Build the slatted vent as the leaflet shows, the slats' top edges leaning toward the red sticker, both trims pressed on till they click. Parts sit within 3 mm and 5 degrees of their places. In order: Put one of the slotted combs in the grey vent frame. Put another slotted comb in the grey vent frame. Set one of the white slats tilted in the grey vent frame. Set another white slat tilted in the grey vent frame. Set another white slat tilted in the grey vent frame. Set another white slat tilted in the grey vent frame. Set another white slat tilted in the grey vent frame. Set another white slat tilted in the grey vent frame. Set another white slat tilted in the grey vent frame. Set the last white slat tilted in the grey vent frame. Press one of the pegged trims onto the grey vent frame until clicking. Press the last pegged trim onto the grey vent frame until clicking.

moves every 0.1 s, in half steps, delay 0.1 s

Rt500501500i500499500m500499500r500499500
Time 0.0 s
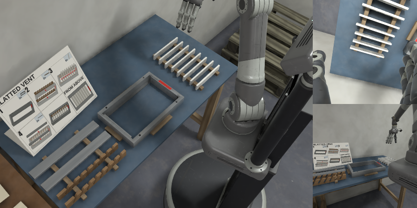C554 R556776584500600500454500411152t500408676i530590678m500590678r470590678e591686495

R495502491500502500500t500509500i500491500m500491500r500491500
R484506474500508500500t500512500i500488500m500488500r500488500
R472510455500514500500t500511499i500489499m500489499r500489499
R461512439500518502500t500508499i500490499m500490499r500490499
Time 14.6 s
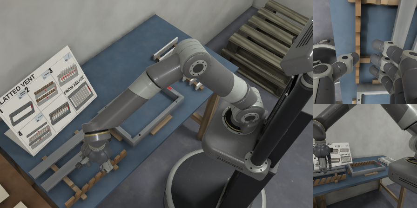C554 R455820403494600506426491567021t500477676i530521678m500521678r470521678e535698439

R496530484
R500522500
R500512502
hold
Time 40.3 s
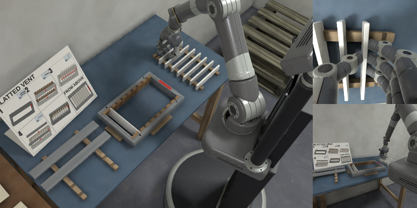C554 R531837578492599507426490566003t500486675i530511678m500512677r470512678e570701509

R500480500
R500462498
R499442496
R493430481498492502500
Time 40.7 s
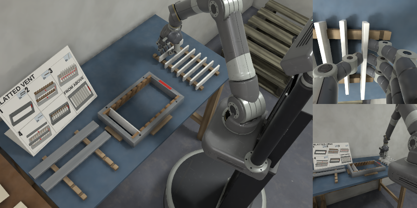C554 R531829578492599507426489566003t500486675i530511678m500512677r470512678e571697505

R483432452497478508500
R476450425498468514500
R471476405498460518500
R468494395497454521500
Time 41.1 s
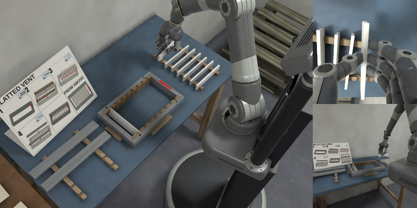C554 R526818562481598503414482548003t500486675i530511678m500512677r470512678e580688495

R466500396495452521500
R466500396495452523500
R466502396495454523500
R466500396495454521500
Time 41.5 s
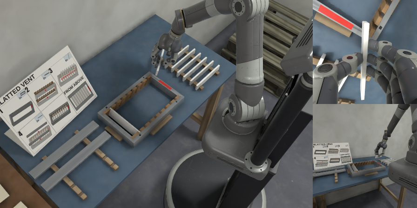C554 R518818539466594491406468515003t500486675i530511678m500512677r470512678e588684491

R463500394495452521500
R463502394495452523500
R464502396495454523500
R464500396495454523500
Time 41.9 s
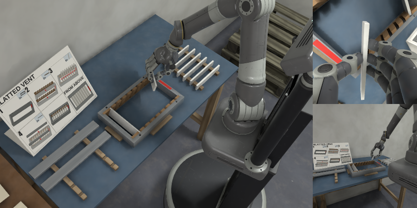C554 R510818515458587475413453483003t500486675i530511678m500512677r470512678e592684492

R462500396495452523500
R462500396495452523500
R462500396495454523500
R465504404495458521500
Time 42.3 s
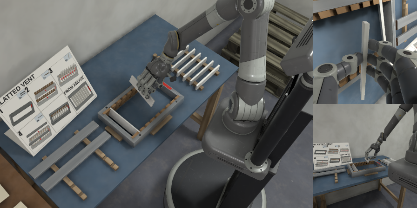C554 R501818491456579458434440455003t500486675i530511678m500512677r470512678e593688499

R470514415496462517500
R478524442498474512500
R490532473497488506500
R499528492
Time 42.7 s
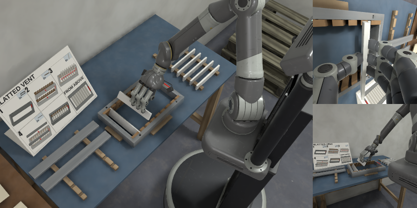C554 R497822477459575447450433445003t500486675i530511678m500512677r470512678e589696509

R500518500
R500508500
hold
hold
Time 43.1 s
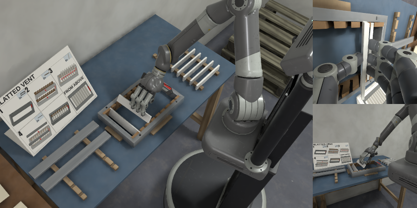C554 R497825478459574447450433445003t500486675i530511678m500512677r470512678e589698512

R498506498
R495512495500502500500
R493514493
R493512495t500528485m500485493
R494508499500502500500
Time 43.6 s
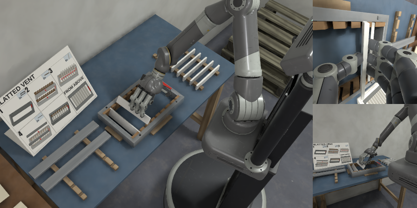C554 R495828476459574447449433446003t500486675i530511678m500512677r470512678e587701514

R494506501498502498500
R494508501
R496508499502500502500
R498506498
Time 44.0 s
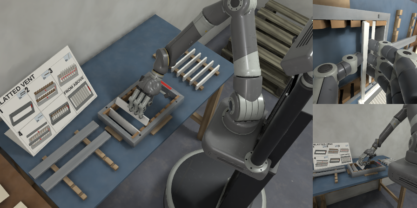C554 R494830476459574447449433446003t500486675i530511678m500512677r470512678e586702515

R498508498502500502500
R495518493503500504500
R492524487503502504500
R490526485502502502500
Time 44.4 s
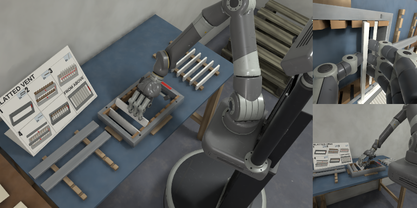C554 R493832475457574449450433445003t500486675i530511678m500512677r470512678e585705518

R490524487502502502500
R493518491
R495512495
hold
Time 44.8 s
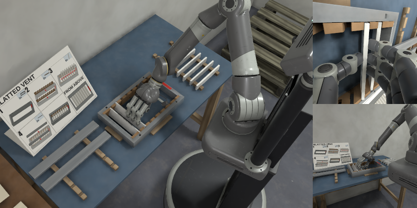C554 R491837472456574450450433445003t500486675i530511678m500512677r470512678e583709521

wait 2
R500500500t500514494i500491497m500492497r500491497
Rt500499500i500499500m500499500r500499500
Rt500499500i500501500m500501500r500501500
Rt500498500i500503500m500503500r500503500
Rt500497499i500504499m500504499r500504499
Rt500497499i500504499m500504499r500504499
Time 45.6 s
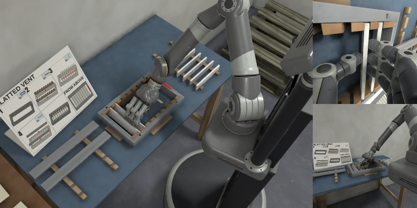C554 R491837472455574450450433445008t500483676i530514679m500514678r470514678e582709521

Rt500497500m500502500r500503500
Ri500503500m500502500r500502500
hold
Rm500501500r500501500
Rm500501501
hold
R504492503
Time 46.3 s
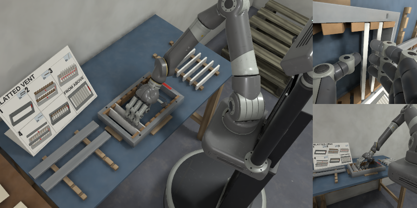C554 R491837472455574450450433445015t500480676i530519678m500518678r470518678e583710521

R510476511t500499500
R520460526500504498500
R528450541499510496500
R537458562501520490500
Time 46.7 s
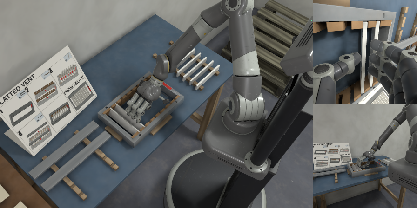C554 R494831476455575451448434446016t500480676i530519678m500519678r470518678e589701515

R546476587500536482500
R548488600501546478500
R548492602501548478500
R548492602501548478500
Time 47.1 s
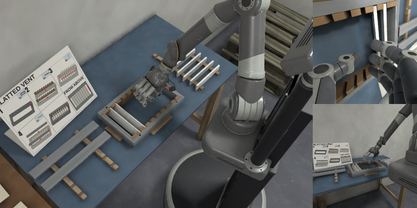C554 R504826496453581465426442464016t500479676i530519678m500519678r470518678e595690502

R548492602501548478500
R548492602503548475500
R546492603503546475500
R546492603503546477500
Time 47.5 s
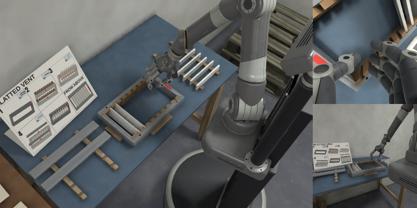C554 R515824520458589482410457495016t500479676i530519678m500519678r470518678e592685493

R546494605503548475500
R546492605503548475500
R544492605503548475500
R546494603503548475500
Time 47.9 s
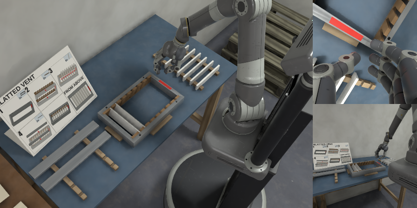C554 R526822543470595496408473529016t500479676i530519678m500519678r470518678e586685491

R546494605503548475500
R541498597503546477500
R536510584503540479500
R524522559504526485500
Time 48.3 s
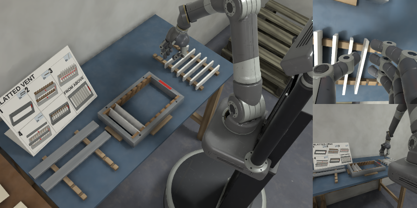C554 R537822565487599504421487560016t500479676i530519678m500519678r470518678e577689496

R510532529503512492500
R503530510
R500520500
R500510498
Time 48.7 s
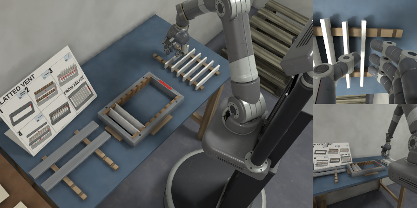C554 R539827571493600506426490567016t500479676i530519678m500519678r470518678e574692500

hold
hold
hold
R500514500
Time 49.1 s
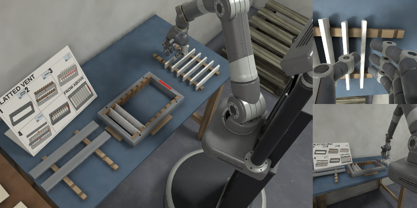C554 R539828571493600507426490567016t500479676i530519678m500519678r470518678e574693500

R498530500
R498534500
R500528500
R500520498
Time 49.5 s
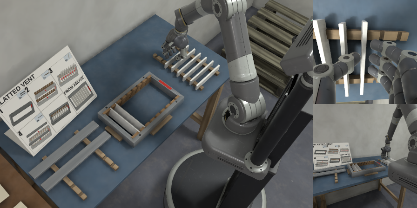C554 R539835571493600507426490567016t500479676i530519678m500519678r470518678e572696503

R500514500
R500508500
hold
hold
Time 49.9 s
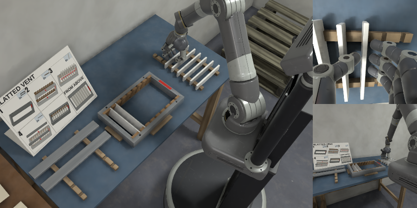C554 R539837571493600507426490567016t500479676i530519678m500519678r470518678e572697504

hold
Rt500504500i500496500m500495500r500496500
Ri500495500
Rt500504500i500495500m500494500r500495500
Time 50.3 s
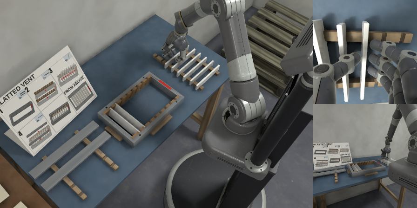C554 R539837571493600507426490567011t500481676i530516678m500516678r470516678e572697504

Rt500504500i500495500m500494500r500495500
Rt500504500i500495500m500494500r500495500
Rt500499500i500495500m500499500r500495500
Rt500506498i500498499m500496498r500498499
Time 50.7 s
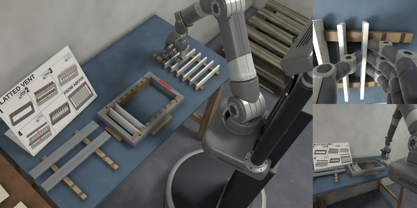C554 R539837571493600507426490567006t500483676i530512679m500512679r470512679e572697504

Rt500517492i500493496m500491495r500493496
Rt500528486i500488494m500486494r500488494
Rt500529484i500486493m500484493r500486493
Ri500486494r500486494
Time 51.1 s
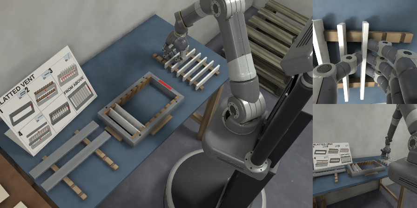C554 R539837571493600507426490567003t500485675i530511678m500511678r470511678e572697504

hold
R500496500
R500486500
R500472500
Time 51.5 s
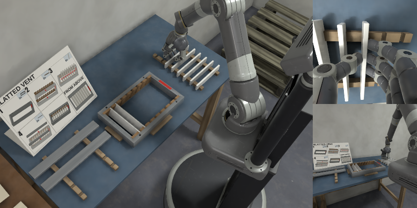C554 R539836571493600507426490567003t500485675i530511677m500511678r470511677e572697504

R500452498
R497434492500498502500
R488430469499486506500
R478438444498472512500
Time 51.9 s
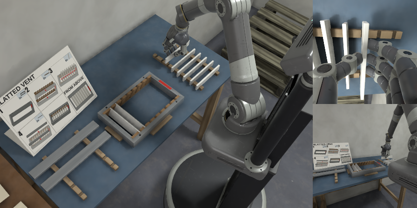C554 R538823568490599506423488563003t500485675i530511677m500511678r470511677e577689496

R472462425496462517500
R468488413497456521500
R464500410497454521500
R464500410497452521500
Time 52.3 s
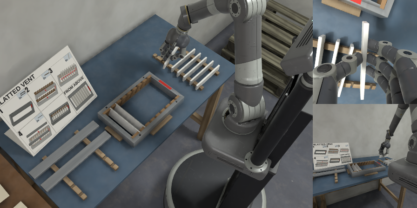C554 R530818550475597499409477536003t500485675i530511677m500511678r470511677e585683489

R464500410495452523500
R463502408495454523500
R464502410495454521500
R461500408495452521500
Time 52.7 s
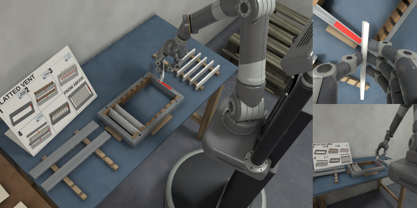C554 R522818529463592486407463503003t500485675i530511678m500511678r470511677e591682487

R461500408495452523500
R464500410495454523500
R462500410495454523500
R461502408495452523500
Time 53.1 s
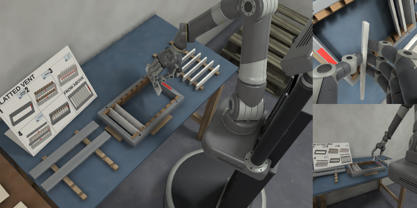C554 R513817509457584469419448472003t500485675i530511678m500511678r470511677e593683490

R462502410495454523500
R462502412497456521500
R465510422496460519500
R471520437496466515500
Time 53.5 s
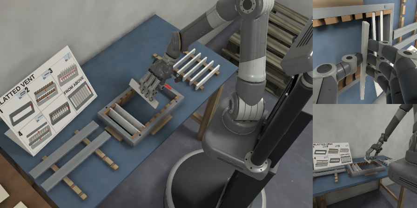C554 R505818489458577452442436449003t500485675i530511678m500511678r470511677e592688499

R483528466497480510500
R494530487
R501522496
R502512500
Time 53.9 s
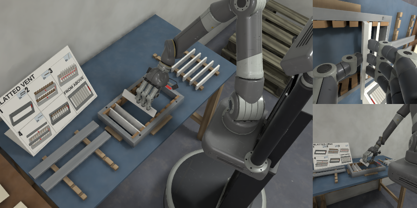C554 R503824484459574448450433445003t500485675i530511678m500511678r470511677e590694507

hold
R500502500
hold
hold
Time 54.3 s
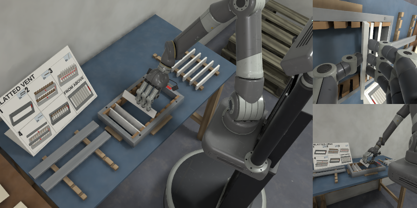C554 R503825484459574448450433445003t500485675i530511678m500511678r470511677e590695508

R497506496
R495512493
R493512493
R494510497
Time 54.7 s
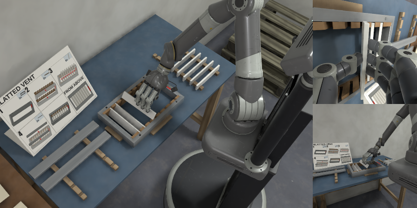C554 R501827483459574448450433445003t500485675i530511678m500511678r470511677e589696509

R494510501500500498500
R492508501500502498500
R494506499
R497506496
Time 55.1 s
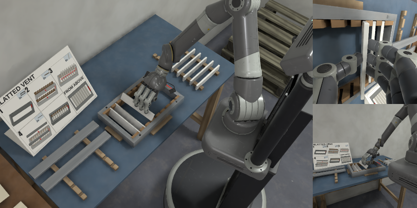C554 R500829483459575448448434446003t500485675i530511678m500511678r470511677e587698511

R498508498502500502500
R498510498
R495516493503500504500
R492522487503502504500
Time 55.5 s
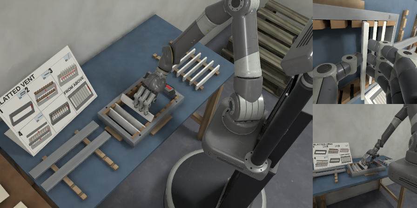C554 R499832482458575449450434444003t500485675i530511678m500511678r470511677e587700513

R490526485502502502500
R490524487502502502500
R493518491
R495510495
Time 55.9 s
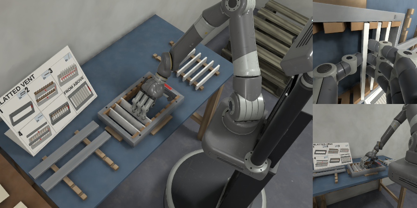C554 R497837479456575450450434444003t500485675i530511678m500511678r470511678e585704517

R497506496
hold
hold
hold
Rt500514494i500492497m500492497r500492497
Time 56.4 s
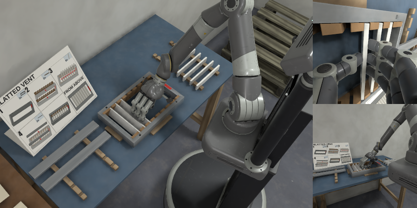C554 R497837478456575451450434444004t500484675i530512678m500512678r470512678e585705518

Rt500501500i500499500m500499500r500499500
R500498500t500498500i500501500m500501500r500501500
Rt500498500i500503500m500503500r500503500
Rt500497499i500504499m500504499r500504499
hold
Ri500502500m500502500r500502500
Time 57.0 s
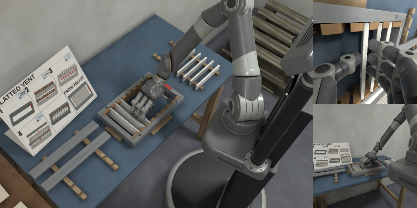C554 R497837478456575451450434444011t500481675i530515677m500515678r470515677e585705518

Rt500499500i500503500m500503500r500502500
Rr500502501
Rt500499501
Ri500501501
Rr500501500
R504492503e501488490
R510476511
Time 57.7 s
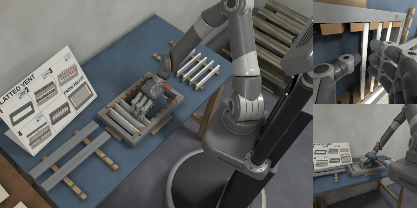C554 R497837478456575450450434444015t500479676i530518678m500518678r470518678e585704517

R519460524500504498500
R530452540499510496500
R540458559501522490500
R548476574500536482500
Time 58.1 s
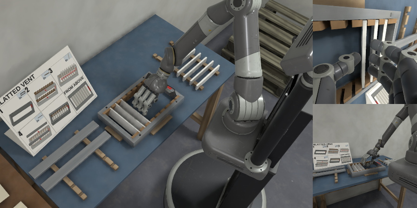C554 R502828486455576454445435448015t500479676i530518678m500518678r470518678e591694507

R550488586501546478500
R551492590501548478500
R552492588501548478500
R550492588501548478500
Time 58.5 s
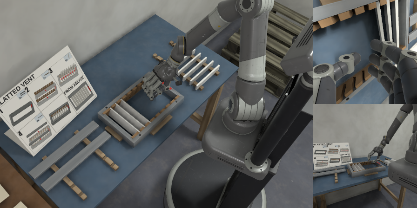C554 R514825505454584470421446471015t500479676i530518678m500518678r470518678e594686495

R550492588503546477500
R550494588503546477500
R550494588503548477500
R549492590503548475500
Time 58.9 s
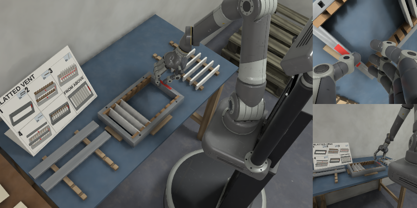C554 R526824525461591487408461503015t500479676i530518678m500518678r470518678e591682488

R549492590503548475500
R549494590503548475500
R549494590503548475500
R547494591503548477500
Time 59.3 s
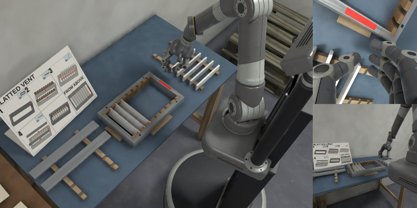C554 R537822546475597499410477538015t500479676i530518678m500518678r470518678e586683488

R543500583503544477500
R538510574501538480500
R527520553502528486500
R513532524
